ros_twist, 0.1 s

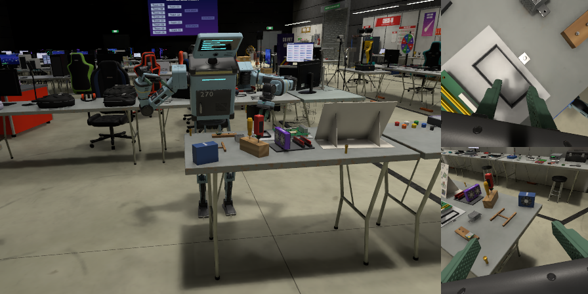R 319 -388 356, 78 50 -36, 59 -79 18, 110. L 443 292 112, 19 -26 -95, -81 -58 0, 39. Base. Camera 2559 -238 611, -95 11 -30, 12 99 -2

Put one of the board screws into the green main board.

right_twist: {linear: {x: 0.000, y: 0.000, z: 0.000}, angular: {x: 0.00, y: 0.00, z: 0.00}}
right_gripper: {position: 0.110}
left_twist: {linear: {x: -0.017, y: -0.160, z: -0.022}, angular: {x: 0.29, y: 0.13, z: -0.61}}
left_gripper: {position: 0.039}
cmd_vel: {linear: {x: 0.000, y: 0.000}, angular: {z: 0.00}}
